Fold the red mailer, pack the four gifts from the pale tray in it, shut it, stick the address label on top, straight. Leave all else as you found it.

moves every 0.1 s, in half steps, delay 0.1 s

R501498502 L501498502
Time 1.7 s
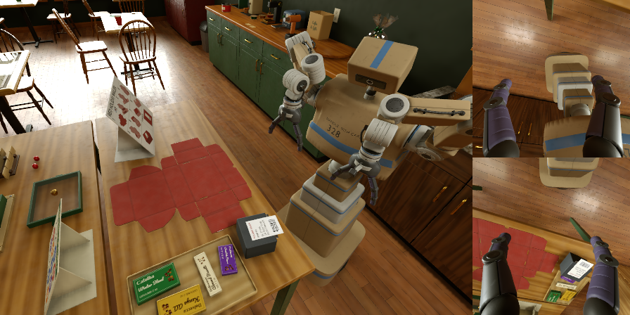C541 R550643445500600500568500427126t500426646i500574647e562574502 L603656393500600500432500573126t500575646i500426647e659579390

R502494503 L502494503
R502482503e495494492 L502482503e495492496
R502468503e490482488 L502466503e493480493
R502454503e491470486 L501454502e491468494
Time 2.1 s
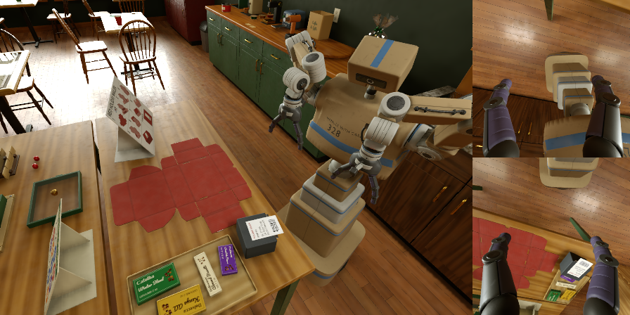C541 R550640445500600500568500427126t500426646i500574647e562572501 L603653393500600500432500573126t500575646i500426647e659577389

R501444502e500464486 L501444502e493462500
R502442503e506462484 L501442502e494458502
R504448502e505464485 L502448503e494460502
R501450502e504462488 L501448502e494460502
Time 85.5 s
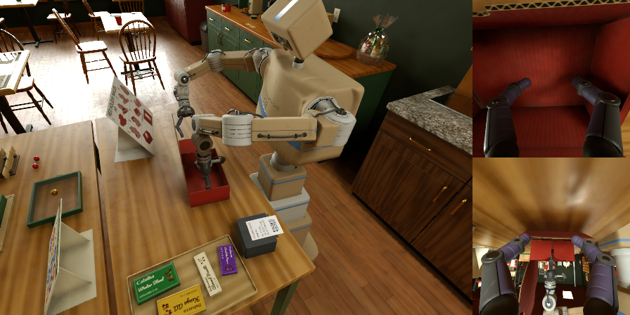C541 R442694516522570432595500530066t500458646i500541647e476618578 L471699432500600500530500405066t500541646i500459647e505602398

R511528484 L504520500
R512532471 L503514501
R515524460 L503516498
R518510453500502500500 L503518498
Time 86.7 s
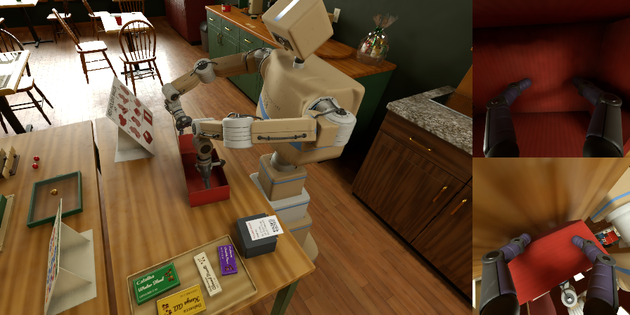C541 R450690496555556438581446523066t500458646i500541647e464619541 L471701432500600500530500405066t500542646i500460646e505604399

R515472460516530466500e500504486
R514480463518530477500i500499500e502506515
R516482466517526482500e505514535 Li500497503
R518482465516524485500e511524555
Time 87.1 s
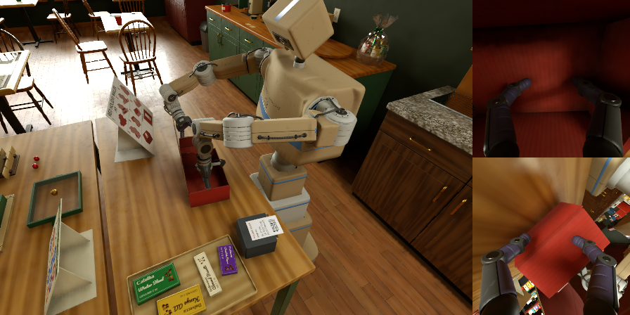C541 R453686489552553433571430500067t500458646i500542647e464620543 L471701432500600500530500405066t500542646i500460646e505604399

R510474460519518493500i500498500e512516552 Li500496503
R498466449521512503500i500498500e504496528 Lt500498500
R501468442525506510500i500498500e495482503 Lt500497500i500495502
R510476441527502513500e492476488
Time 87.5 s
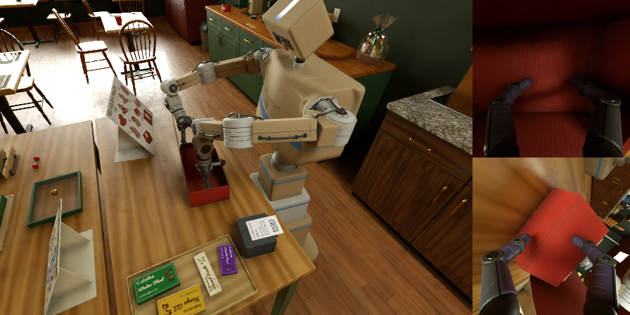C541 R453681479547563438570431483066t500458646i500541646e465621549 L471701432500600501530501405065t500542646i500460647e505604398

R517486449535502525500e488468489
R519492455542504537500e488454484 Li500495502
R519498462553514547500e486436466
R518504469558524551500e485424429
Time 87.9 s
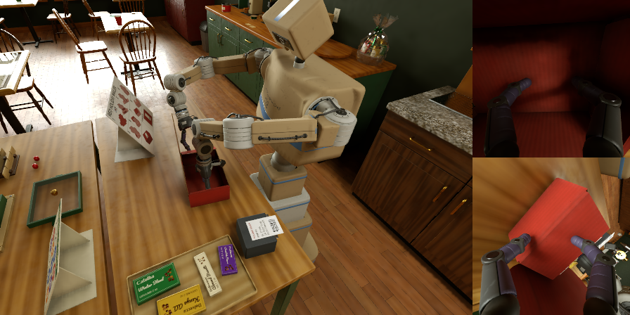C541 R456680471526587459582457462065t500459646i500540646e463611545 L471701432500600501530501405065t500542646i500460647e505604398

R517508478554520556500e492414398
R514510484550508556500i500501500e505412378
R508512495539498551500i500501501e521426380 Lt500498501i500494501
R504510500532492546500e528448395 Lt500498501
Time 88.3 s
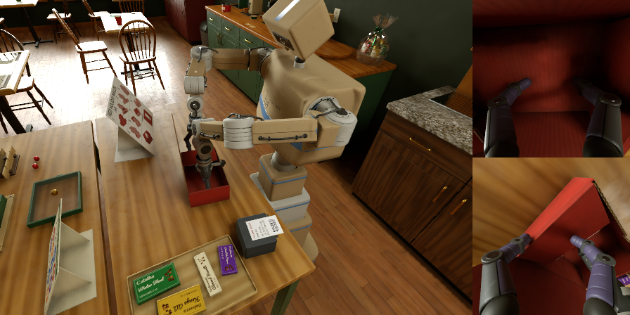C541 R458683468488599490586505449065t500459646i500540646e463595524 L471701432500600501530501405065t500541646i500459647e505604398

R504504502520492532500i500501501e523468428
hold
R501500502502500503500
hold
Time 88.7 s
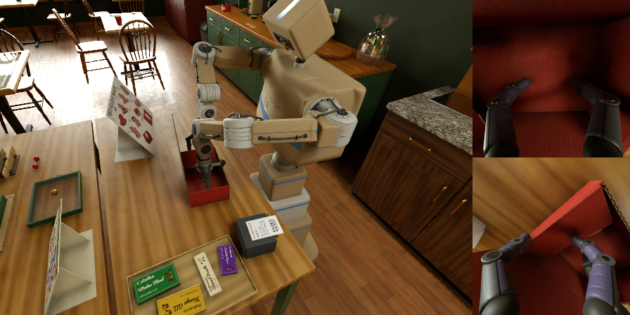C541 R458683468475597498586522453066t500458646i500541647e466591515 L471701432500600500530501405065t500541646i500459646e505604399

Lt500499501
hold
R502500499501498502500 Lt500500501
R501502502503484508500
R502506503506468517500
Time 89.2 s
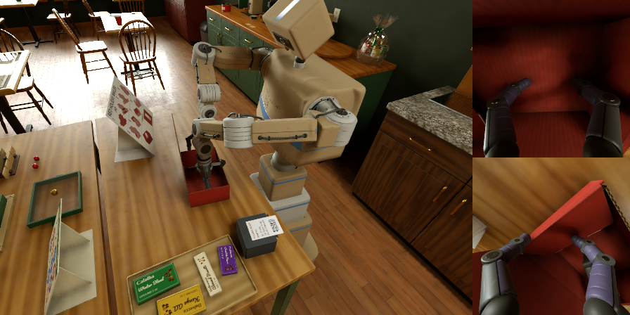C541 R457684468474596498586523454066t500458646i500541647e467591514 L471701432500600500530500405065t500541646i500459646e505604399

R502510506511462524500i500500499e509494477 Li500495502
R503510505514466526500e521482456
R503508505517468530500e527488445 Li500495502
R503508505516468533500e527504445
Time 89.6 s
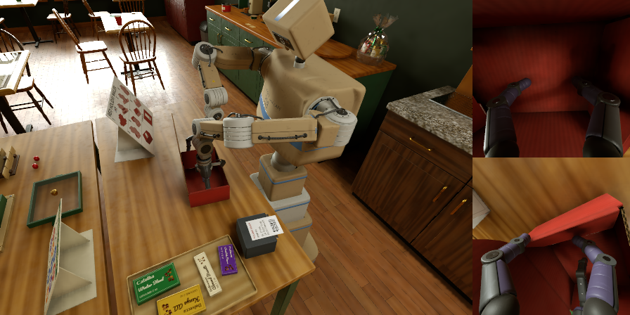C541 R457686470458591497589540479068t500458646i500542646e470589507 L471701432500600500530500405065t500541646i500459646e505604399

R502508506515470528500e523510454
R502508506516470521500e520510464
R500504507516474514500t500503500i500496501 Lt500501500
R499502506515480509500t500507499i500491500
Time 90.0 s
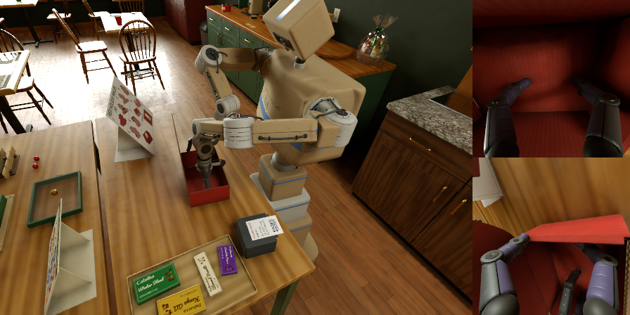C541 R457687470444583496583556502069t500457646i500543646e474590500 L471701432500600500530501405065t500541646i500459647e505604399

R499502506512484507500t500507500i500490500 Lt500501500
R500500504508486505500
R499500506504490502500
Rt500506500i500489500
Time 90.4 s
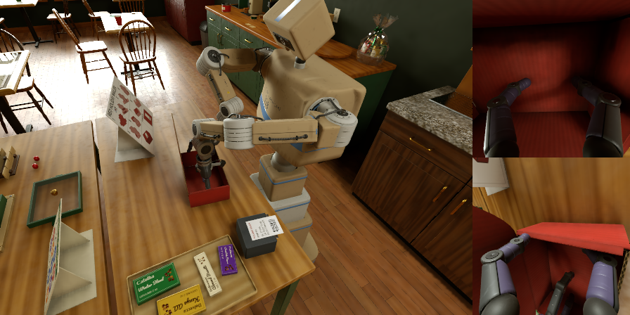C541 R458687470441581494580559513066t500459646i500542646e475590498 L471701431499600501530501405066t500541646i500459647e505604399

Rt500506499
Rt500505499i500491499
Rt500502500i500494500
R495500510500508504500 Lt500502501
R494498513498518511500t500500501i500497500
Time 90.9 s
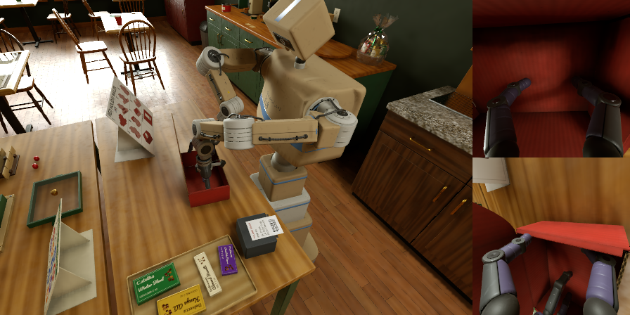C541 R458687470441581493580559513064t500461646i500541647e475590497 L471701432499600501530501405066t500541646i500459647e505604398

R494498516496524505500t500501500i500496500
R490500518494528494500
R491502515496514486500i500496500 Li500496501
R493504512500496486500t500498500i500499500 Lt500503501
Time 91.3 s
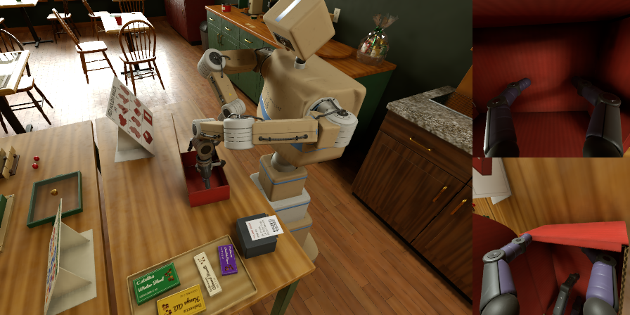C541 R457686471441581499581559497064t500461646i500542646e475591498 L471701432499600501530501405066t500541646i500459647e505604399

R496504509504486491500
R498502508506484498500t500497500
R500500507508484505500
R500498504507484507500
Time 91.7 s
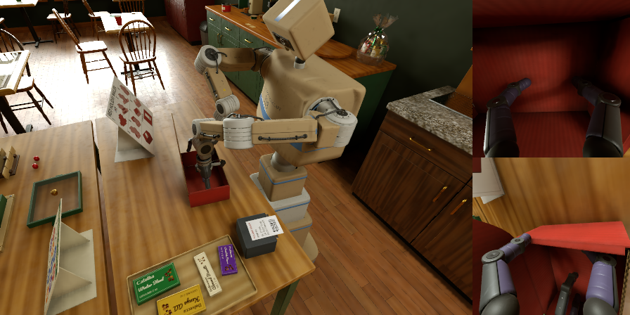C541 R457687471445583495583555505067t500458646i500541646e473590501 L471701432500600501530501405066t500541646i500459646e505604399

R500498504509486506500
R500500507509488504500 Lt500503501
Rt500502500
Ri500498500
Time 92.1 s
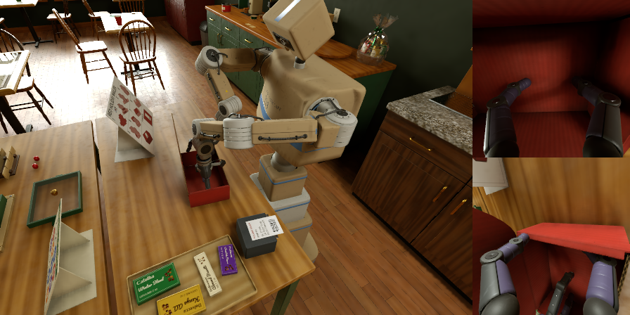C541 R457687470442581493581558513070t500456646i500542646e474590500 L471701432500600501530501405066t500541646i500459646e505604399

Rt500503500
Rt500504500
Ri500497500
R499500510503500505500 Lt500504501
R499498510502500511500t500505500
R499498513
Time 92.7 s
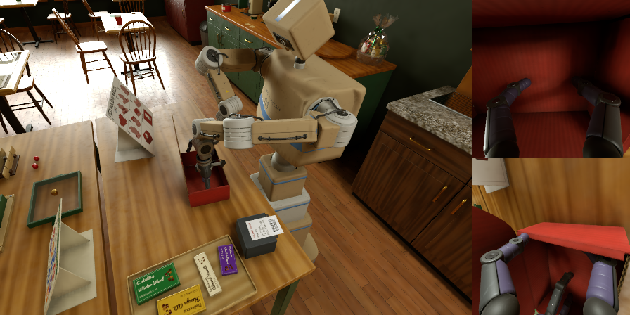C541 R457687470441580493579560512068t500457646i500542646e475591498 L471701432500600500530501405066t500541646i500459646e505604399

R495498515503498505500
R495500515504496500500i500496500
R494502513506496494500
R494502513506496494500i500495501
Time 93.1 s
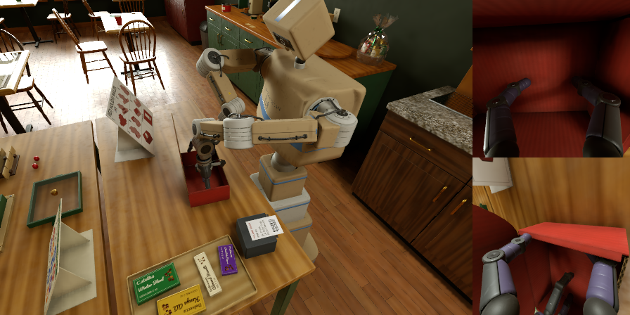C541 R457687471440579492578561513066t500460646i500542646e474590499 L471701432500600500530501405066t500540646i500458646e505604399

Lt500505501
Rt500501500 Li500497502
Rt500501501i500495500 Lt500506501
Li500498502
R496502512504502500500
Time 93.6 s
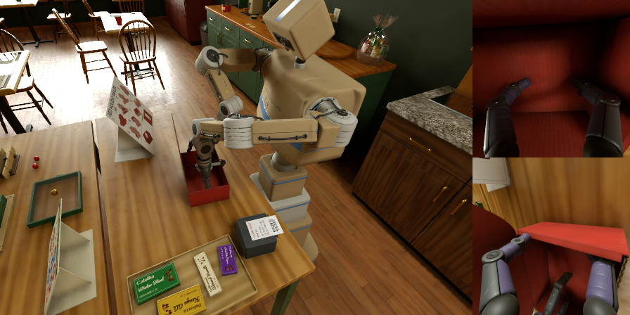C541 R457687471441580492579559515066t500459646i500542647e474590500 L471701432499600501530501405066t500541646i500458647e505604399

R494502513503504498500t500501500i500495499
R494504513506504494500 Lt500506500
R493506512506500491500t500501500i500495499 Li500498501
R493508512505498490500 Lt500507500
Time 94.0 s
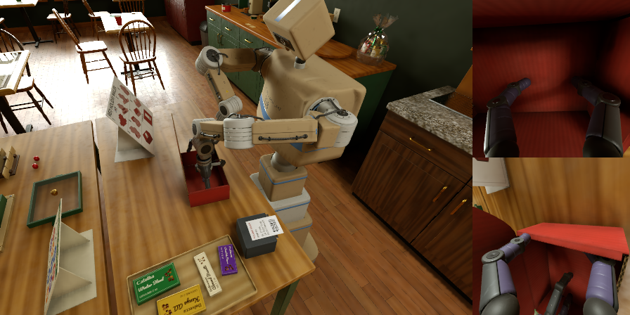C541 R457687471443582494581558513067t500458646i500541647e473590501 L471701432499600501530501405066t500541646i500458647e505604399

R493510512504496491500
R493514512505496490500i500495499
R495518510507496488500
R494518509506498487500 Lt500506501
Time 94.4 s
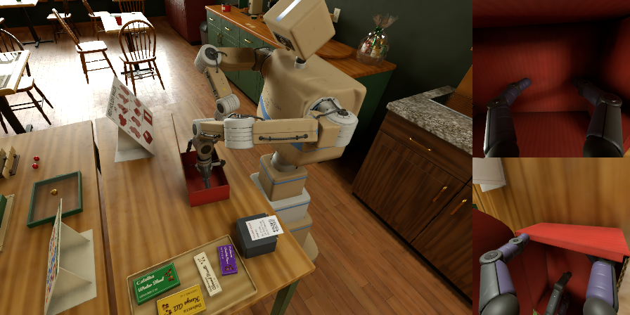C541 R457687471446584493582555515069t500455645i500540647e472590503 L471701432499600501530501405066t500541645i500459647e505604399

R494520509506498484500t500505501
R494520509t500507501
R496520509508498486500t500509502
R496520509t500510502 Lt500507502
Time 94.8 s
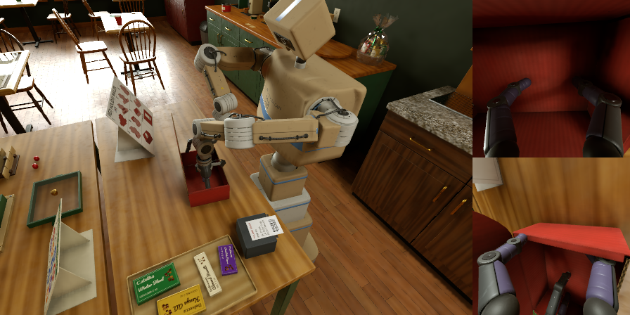C541 R457688471448585493584553515071t500453645i500540647e471590505 L471701432499600501530501405066t500541646i500459647e505604399

Rt500511502 Li500498501
R494520509t500512502i500496499
Rt500513502
Rt500514502
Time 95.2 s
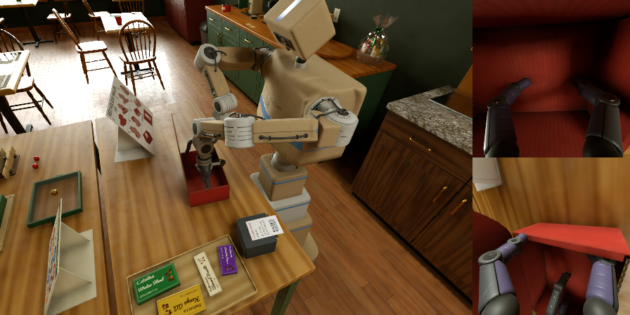C541 R457688471448585493584553515071t500454646i500541647e471590505 L471701432499600500530500405066t500541647i500459647e505604400

R496522509t500515501 Lt500507500
R496522509t500515501
R496514509506498494500t500516501 Lt500508500
R499506510504496502500
R499502510504496507500t500516500e509496485 Li500498501
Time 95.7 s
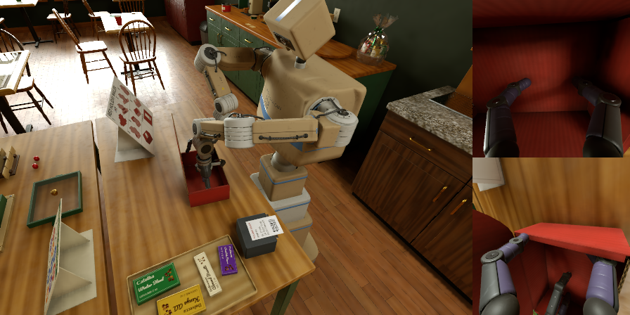C541 R456687471444583491581556515069t500457647i500543646e472590503 L471701432499600501530501405066t500542646i500459646e505604399

R499500510504494507500e509498485
R501500509i500492500e500500500
R501502509506494494500i500490500e491500515
R499506510507496488500t500510498i500489500
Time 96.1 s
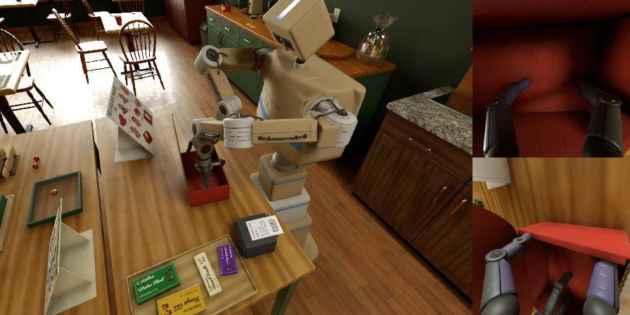C541 R456687471442581490579559517068t500461648i500545646e473589501 L471701432500600501530501405066t500542646i500459646e505604399

R499510510507496488500i500488500
R501512509506498491500t500510498
Rt500510499i500488500
Rt500510499i500488500
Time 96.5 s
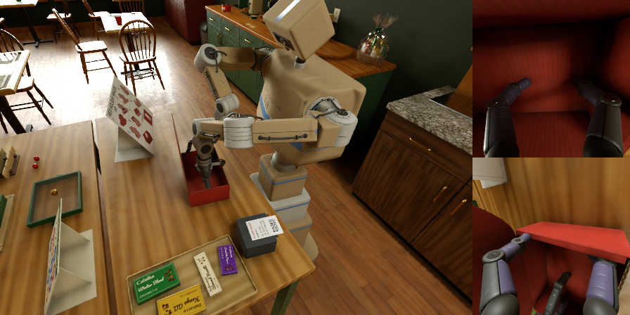C541 R456687471445583491581556517068t500459646i500543647e472589503 L471701432499600501530501405066t500542646i500459646e505604399

R500498500500500500500i500488499 L500498500500500500500
Rt500511499i500487499
R501500502 Lt500500501
Rt500507499i500494499 Lt500495500i500501500
